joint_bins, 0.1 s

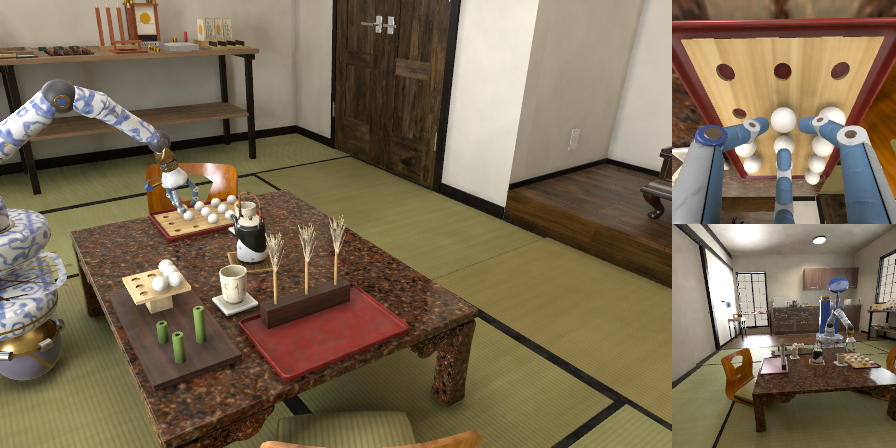R joints 11 47 15 84 -17 37 -49, 662 -9 393, 25 0 -97, 49 86 13, 40, tips 0 -28 146, 24 14 146, -25 14 145. Torso joints 45. Base. Camera 161 -1752 1099, 50 76 -40, 84 -54 2

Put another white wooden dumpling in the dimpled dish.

127 132 127 126 127 126 128 65 128 128 128 128 128 128 128 128 128 128 128 128 128
